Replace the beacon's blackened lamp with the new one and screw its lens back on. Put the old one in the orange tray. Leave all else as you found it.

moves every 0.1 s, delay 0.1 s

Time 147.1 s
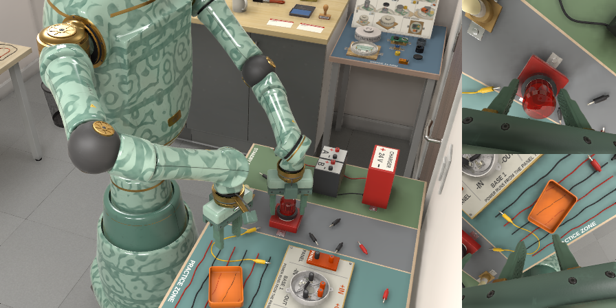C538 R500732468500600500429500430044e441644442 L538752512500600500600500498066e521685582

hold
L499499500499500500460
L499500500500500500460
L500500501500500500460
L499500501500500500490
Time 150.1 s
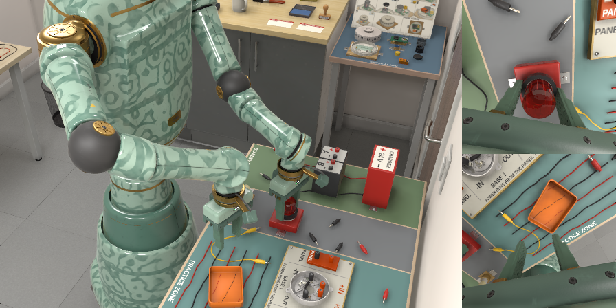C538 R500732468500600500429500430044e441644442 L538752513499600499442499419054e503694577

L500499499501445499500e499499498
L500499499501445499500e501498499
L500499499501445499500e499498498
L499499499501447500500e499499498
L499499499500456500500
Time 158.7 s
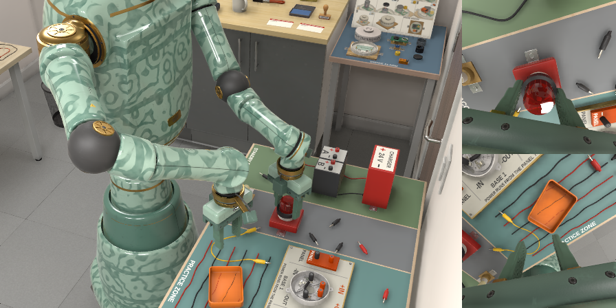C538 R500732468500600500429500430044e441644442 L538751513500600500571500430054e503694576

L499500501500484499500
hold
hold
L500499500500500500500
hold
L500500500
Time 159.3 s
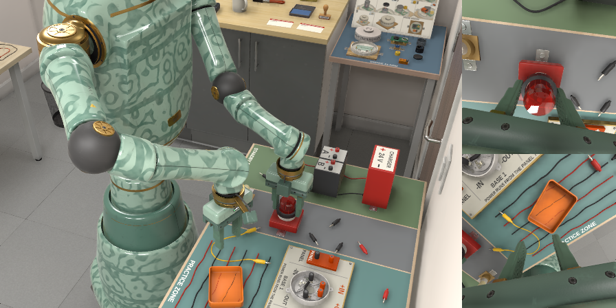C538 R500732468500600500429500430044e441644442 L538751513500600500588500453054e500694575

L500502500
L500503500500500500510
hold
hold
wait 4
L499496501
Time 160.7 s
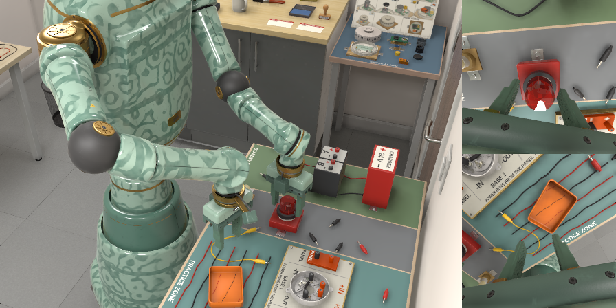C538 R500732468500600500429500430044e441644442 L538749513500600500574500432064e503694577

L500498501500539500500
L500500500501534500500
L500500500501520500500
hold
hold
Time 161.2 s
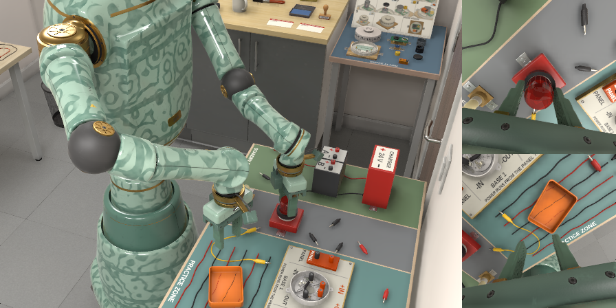C538 R500732468500600500429500430044e441644442 L538748513501600500527500404048e507693578

hold
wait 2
L500499500500500500496
hold
L500499500500500500496
hold
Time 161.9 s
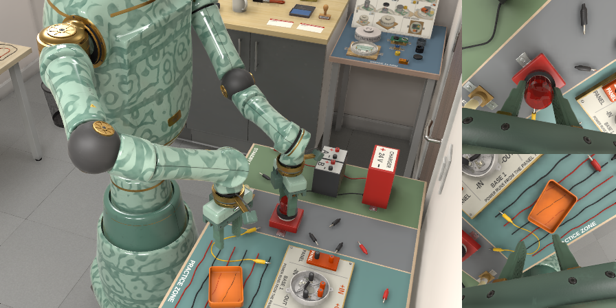C538 R500732468500600500429500430044e441644442 L538748513500600500528500404044e507693578

L500500500499500500496
hold
L500499501500500500496
L500497501
L499496500500500500505
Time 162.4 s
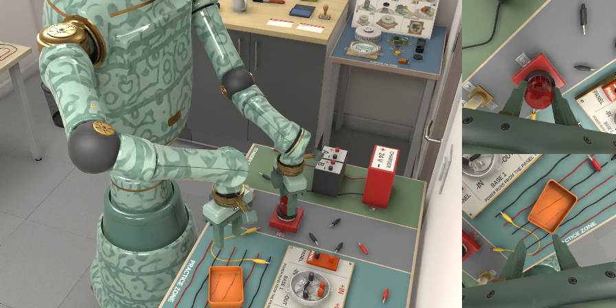C538 R500732468500600500429500430044e441644442 L538748513500600500528500404041e507693578

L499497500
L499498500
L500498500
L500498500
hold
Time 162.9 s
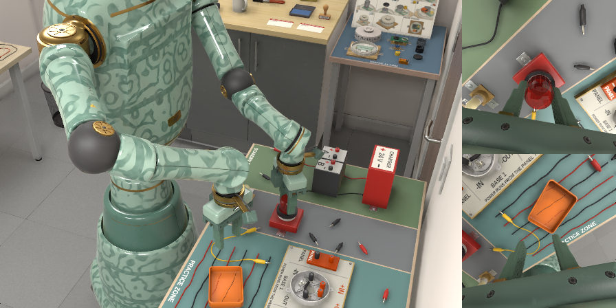C538 R500732468500600500429500430044e441644442 L538747513500600500528500404041e507694578

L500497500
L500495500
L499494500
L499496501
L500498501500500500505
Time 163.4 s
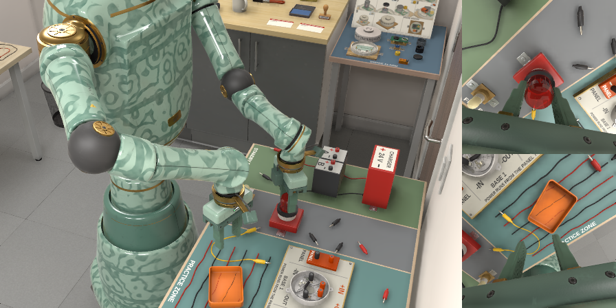C538 R500732468500600500429500430044e441644442 L538745512500600500528500404042e506693578

hold
hold
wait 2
L499499500
L499497500e503499501
L499496500
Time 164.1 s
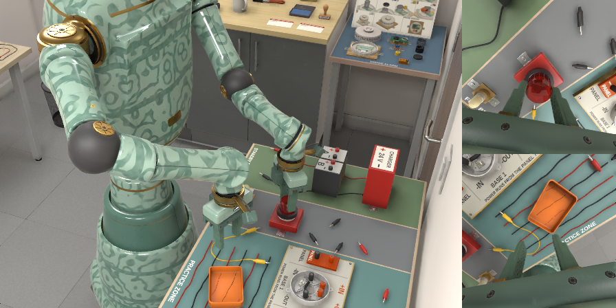C538 R500732468500600500429500430044e441644442 L538745513500600500528500404041e506694578

L500496500
hold
L500497500
L500496500
hold
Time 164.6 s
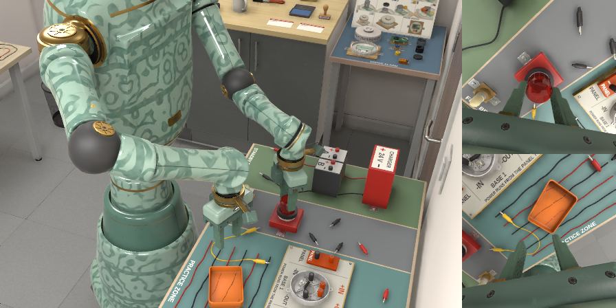C538 R500732468500600500429500430044e441644442 L538744513500600500528500404041e507693579

L499498501
L499496501
L500494501
L500495500
hold
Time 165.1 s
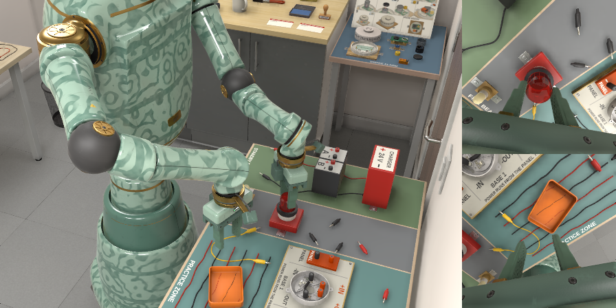C538 R500732468500600500429500430044e441644442 L538741513500600500528500404041e507693578

hold
hold
L500495501
L500488501
L499477500
L500469502e501497496
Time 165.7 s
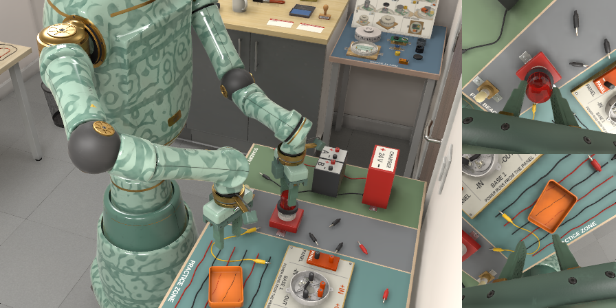C538 R500732468500600500429500430044e441644442 L538739513500600500528499404041e507693578

L504468513e503500503
R500499501 L508471526e504505511
R503500505 L512480539e508510522
R508501511 L515487546e527508542
R516503520 L516491549e545498558
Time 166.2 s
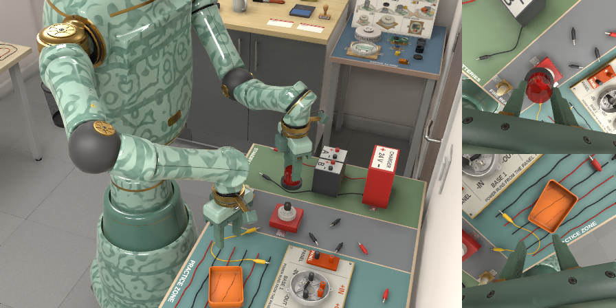C538 R500732469500600500429500430044e442644442 L541724522501600499528499404041e508695582

R523504528500500500497 L516492551e549488564
R529505535 L515493552501500502500e542482563
R533506540 L514492552e535479561
R535507542 L515491551e528476559
R535507542 L515492550e522473556
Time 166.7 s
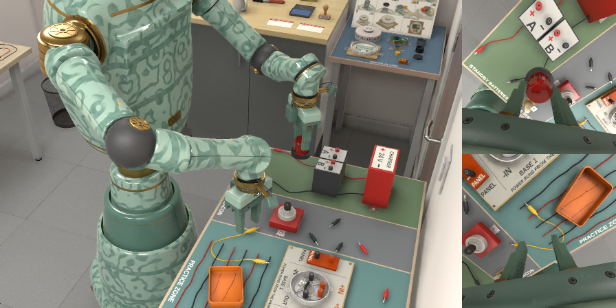C538 R514735484499600500429500430041e458648451 L550720548501600499527499404041e529690614

R535506542 L513492544e515473549
R534506541 L510493537e507480539
R530506537 L508495526
R526505532 L505497516
R519503522 L502499507
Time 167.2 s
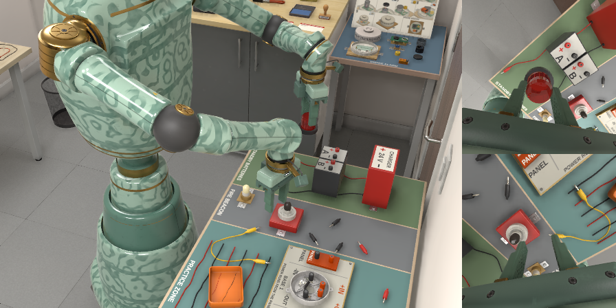C538 R532738506499600500429499430041e476654471 L556716569500600500527499404041e536680636

R512501513
R505500506
R501500502500500499500 L499499500
hold
hold
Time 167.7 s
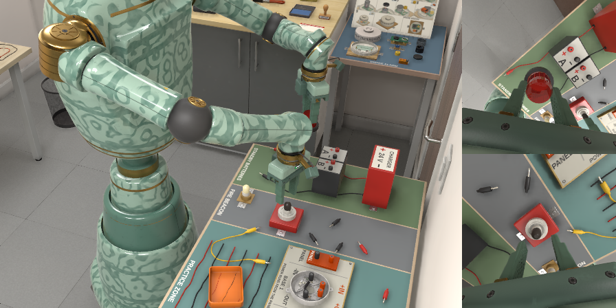C538 R538739513500600500429500430041e480656480 L557716571500600500527500404041e536679638

R502505499
R504511499499500500489
R503518500
R503522500500500499500
R502520499
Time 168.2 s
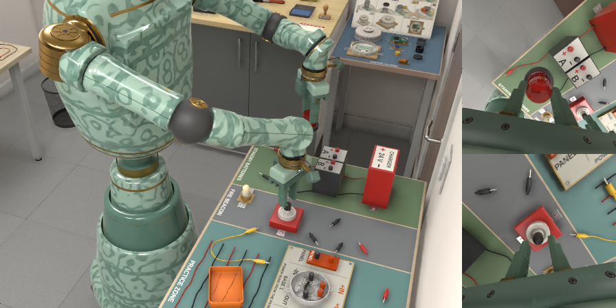C538 R539744512499600499429499430030e481659483 L557716571500600500527500404041e536679638

R500514499
R500507500
hold
hold
R499499500500500500469
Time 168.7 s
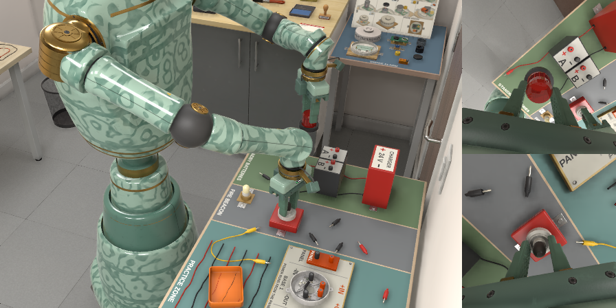C538 R540751512500600500429500430030e480663486 L557716571500600500527500404041e536679638

hold
hold
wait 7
R499494500
R499489500
R499483500
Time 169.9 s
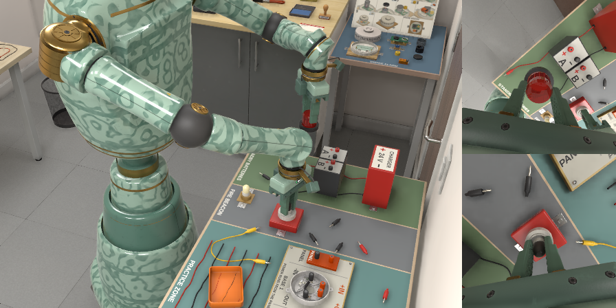C538 R540750512500600500429500430019e480663485 L557716571500600500527500404041e536679638

R498478499
R494478493
R489479485
R480488472500499501500
R473498462500498501500
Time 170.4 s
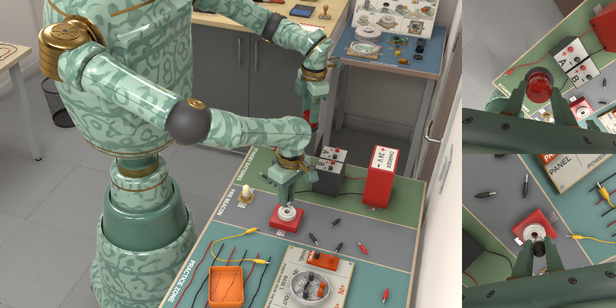C538 R537740509501600500429500430019e479655477 L557716571500600500527500404041e536679638

R470503457500498500500
R469504457500498500500
R469504457500498500500e468499466
R469504457500498501500
R469504456500498501500
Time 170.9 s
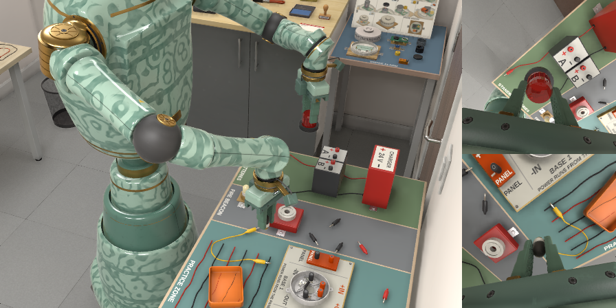C538 R522741487501600500432500427019e464652458 L557716571500600500527500404041e536679638

R469503456500498500500
R469504457500498500500
R470505458500498500500
R474508463
R479510471500499501500
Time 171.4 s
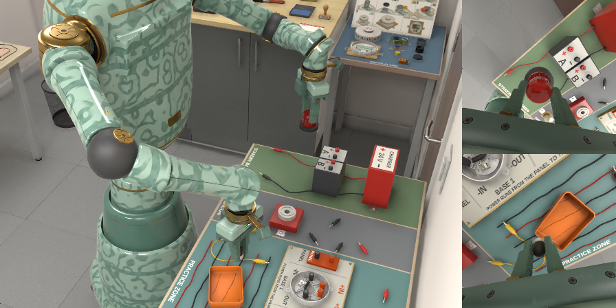C538 R505743464501600500435501424019e446650445 L557716571500600500527500404041e536679638

R487511482
R494510492
R498506498
hold
hold
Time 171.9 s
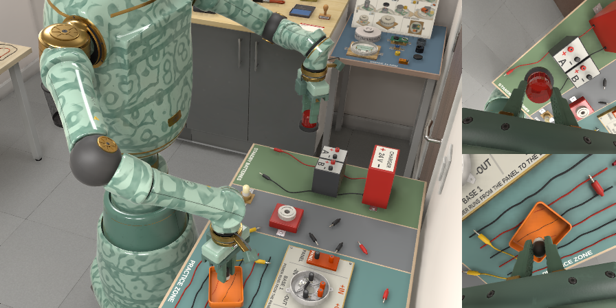C538 R499748455500600500435500424019e440652443 L557716571500600500527500404041e536679638

hold
R500503500
R500508500
R500512501
R500514501
R500512500
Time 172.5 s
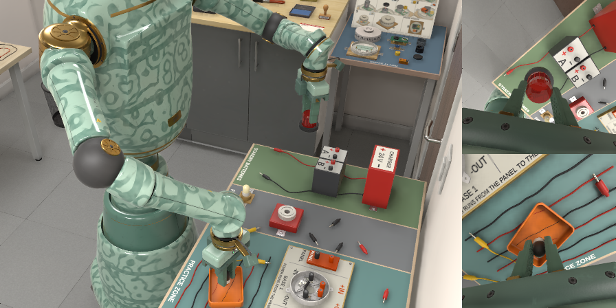C538 R499752455500600500435500424019e441654444 L557716571500600500527500404041e536679638

R500508500
R499505500
R499504500
R500503500
hold
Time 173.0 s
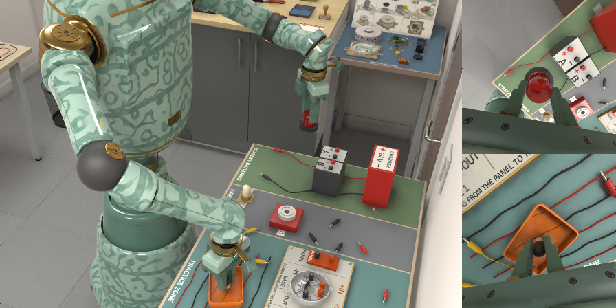C538 R499756455500600500435500424019e442657445 L557716571500600500527500404041e536679638

hold
R499500500500500500512
hold
hold
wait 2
R500494500
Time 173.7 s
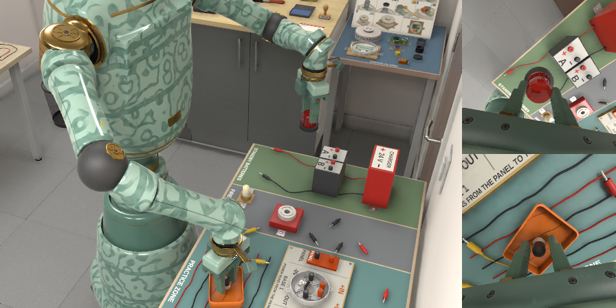C538 R499756455500600500435500424031e442657445 L557716571500600500527500404041e536679638

R500487501
R500476502
R501470507
R503476524
R506488541500501500503
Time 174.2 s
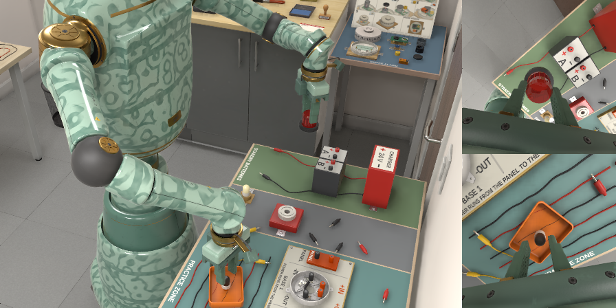C538 R499747457500600500435500424031e441652443 L557716571500600500527500404041e536679638

R508496551500502500500
R509499553500502500500
R508500554
R508500554500501500500
R508500554500502500500
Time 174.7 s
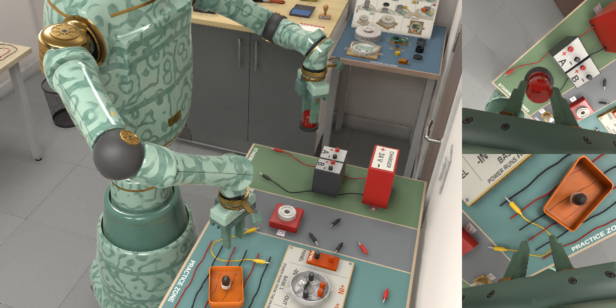C538 R504744482500600500433500425034e451653448 L557716571500600500527500404041e536679638

R508500553500502500503
R508500553501502500500
R508500553
R508500553500501500500
R509500552500502499500
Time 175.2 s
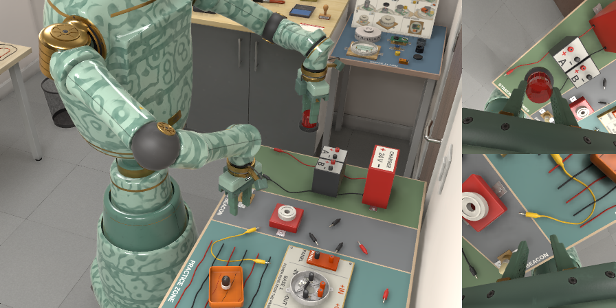C538 R508745511500600500431500428037e467658462 L557716571500600500527500404041e536679638

R508500548
R506500540500501500503e515510529
R504499528
R502499517
R501499508
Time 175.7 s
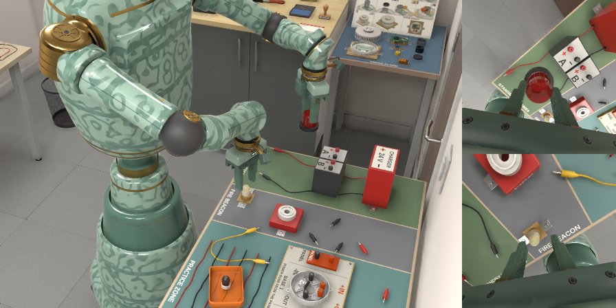C538 R513745534500600499429499429040e477662478 L557716571500600500527500404041e536679638

hold
hold
hold
hold
R500505500
R500511500500501500490
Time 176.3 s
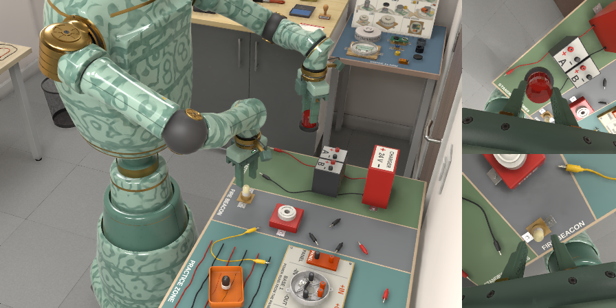C538 R513745536500600500429500429040e478662479 L557716571500600500527500404041e536679638

R500517501
R500521501
R500518500
R500513500
R500506500
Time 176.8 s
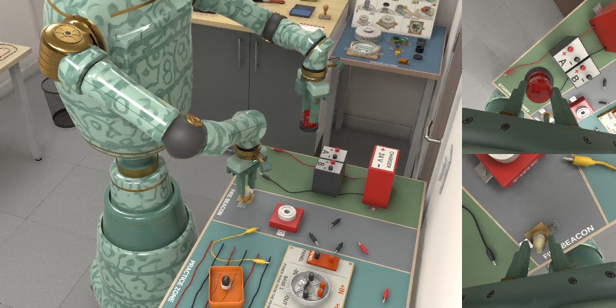C538 R513754536500600500429500430030e477667482 L557716571500600500527500404041e536679638

hold
hold
R499499500501500500470
hold
R500500500
hold
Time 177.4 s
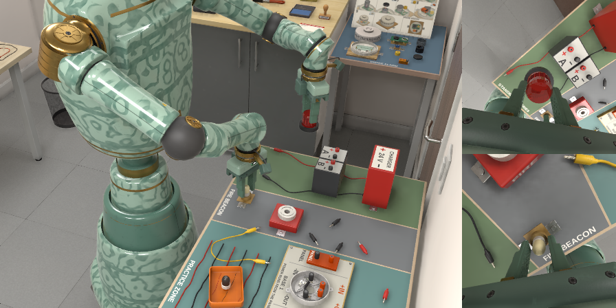C538 R513755536500600500429500430030e476668482 L557716571500600500527500404041e536679638

hold
hold
hold
hold
R499495500
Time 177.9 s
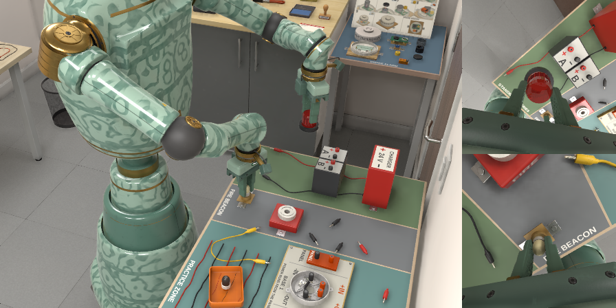C538 R513755536500600500429500430019e476669482 L557716571500600500527500404041e536679638

R500488500
R501478499
R503472496
R513476488
R524484480
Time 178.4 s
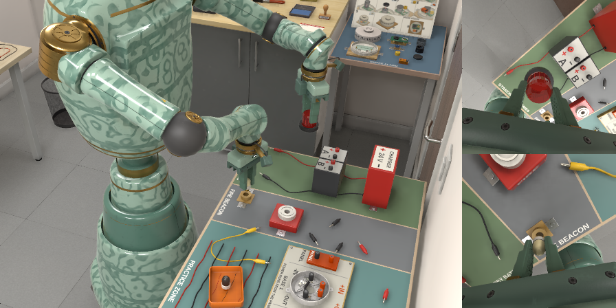C538 R514747535500600500429501430019e477663479 L557716571500600500527500404041e536679638

R530493474500500500500
R532498472
R532499472
R531499473
R528500476
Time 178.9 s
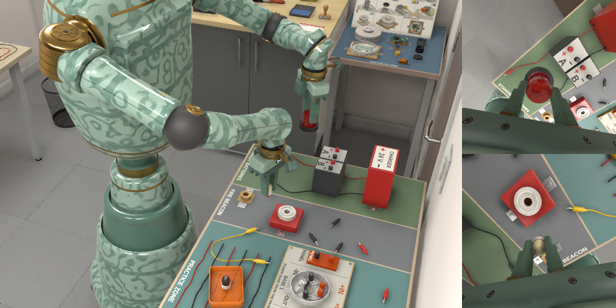C538 R529743522500600501429500430019e479659478 L557716571500600500527500404041e536679638

R524502480
R515505487
R507506494
R502504498
hold
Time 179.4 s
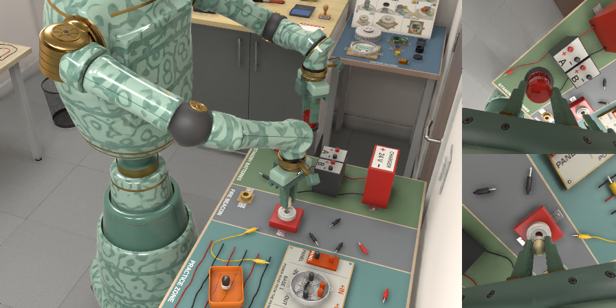C538 R539745512500600501429500430019e480660483 L557716571500600500527500404041e536679638

hold
hold
R499501500
R500503500
R500505500
R499505501
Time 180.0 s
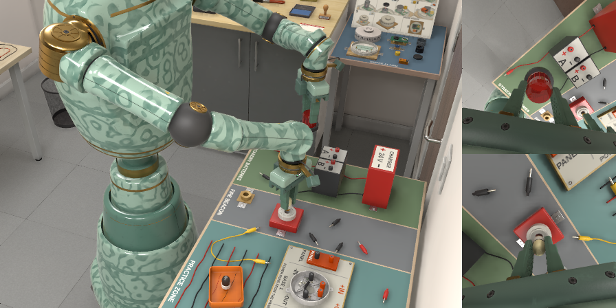C538 R540746512500600500429500430019e480661483 L557716571500600500527500404041e536679638

R499505501
R500504500
R500505500
R500506500
R500509500
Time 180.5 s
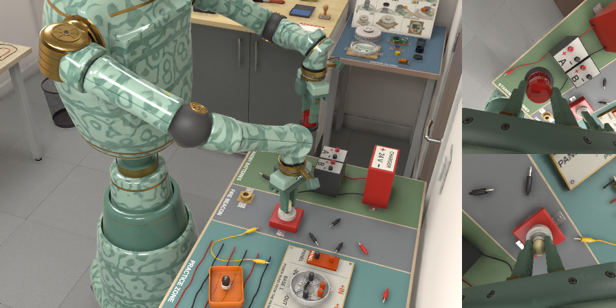C538 R539748512500600500429500430019e480662484 L557716571500600500527500404041e536679638

R500511500
R500513500
R500516500
R500518500
R502501500
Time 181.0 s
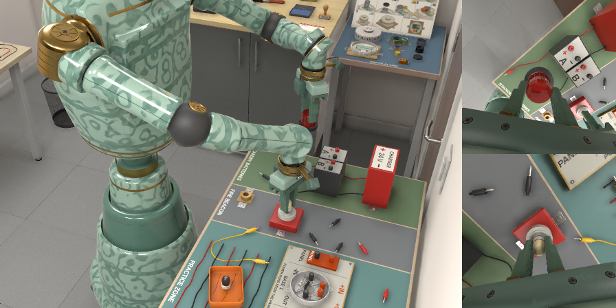C538 R539748512500600500429500430019e480662485 L556716571501600500527500404041e536679638

R501501500
hold
hold
hold
hold
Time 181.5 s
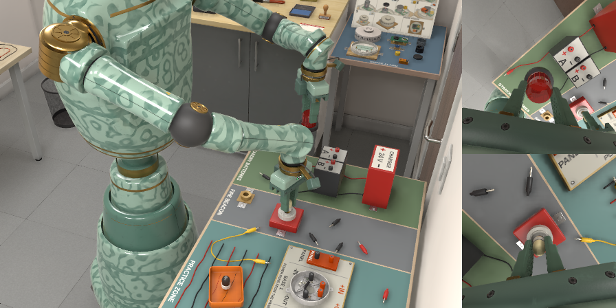C538 R540748512500600500429500430019e481662485 L557716571500600500527500404041e536679638

hold
hold
R499502500
hold
R499503500
hold
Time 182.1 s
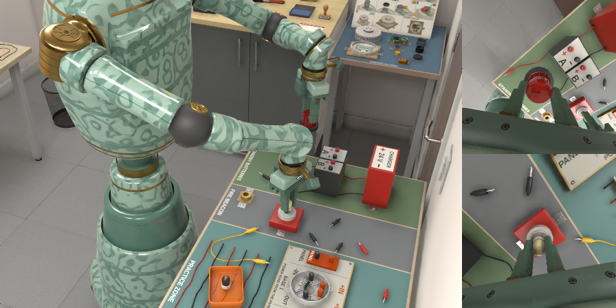C538 R540748512500600500429500430019e480662484 L557716571500600500527500404041e536679638

R500503500
R500503499
R499503499
R498502500
R499502501
R500502500
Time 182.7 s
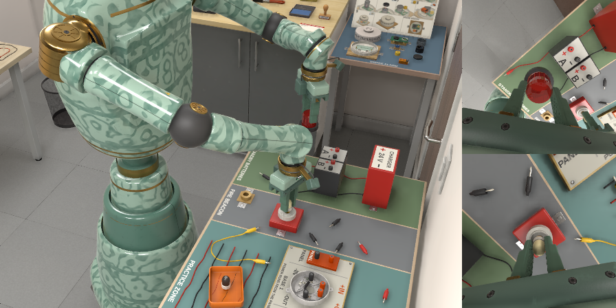C538 R540748512500600500429500430019e480662484 L557716571500600500527500404041e536679638

R501503499
hold
R500504499
R500503499
hold
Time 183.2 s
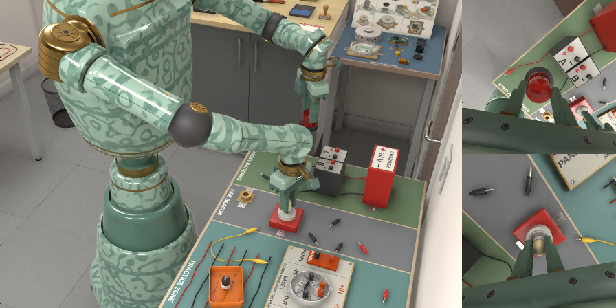C538 R540748512500600501429500430019e480662485 L557716571500600500527500404041e536679638

R499503499
R499504499
hold
R500505500501501500500
R500506500
R499507500500500499500
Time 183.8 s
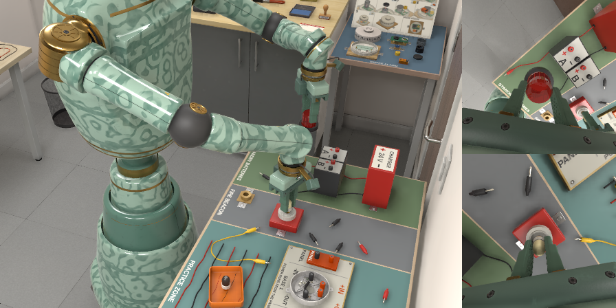C538 R539748512500600501429501430019e480662484 L557716571500600500527500404041e536679638

R499508500500500499500
R499509500
hold
R499510500
R499509500501500500500
R499506500
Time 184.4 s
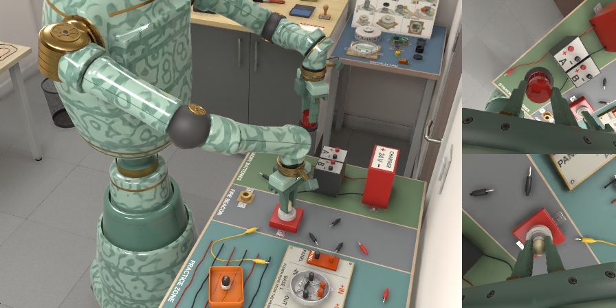C538 R539748512502600502428502430019e480662483 L557716571500600500527500404041e536679638

R499504500
hold
R499503500
R499502500
hold
R499503500 L500500500
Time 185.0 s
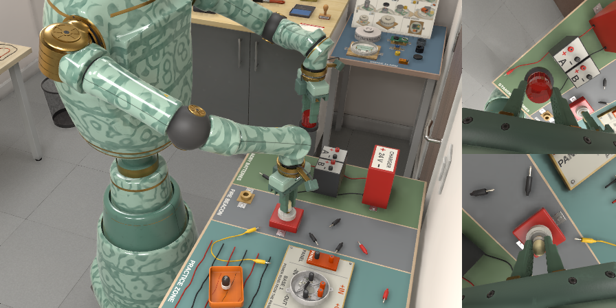C538 R539748512502600502429503430019e479662482 L557716571500600500527500404041e536679638

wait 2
R499502499
hold
R498502500
R498502501
R499503501
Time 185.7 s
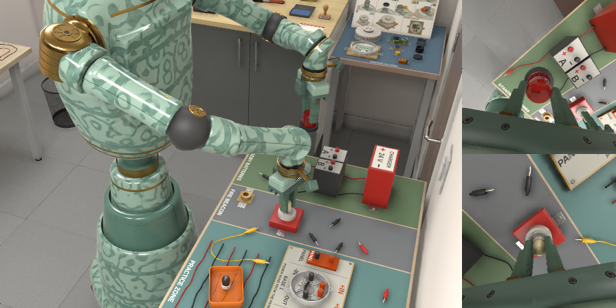C538 R539748512502600502429503430019e479662482 L557716571500600500527500404041e536679638

hold
R499503501
R499503500
R499504500500501500500
hold
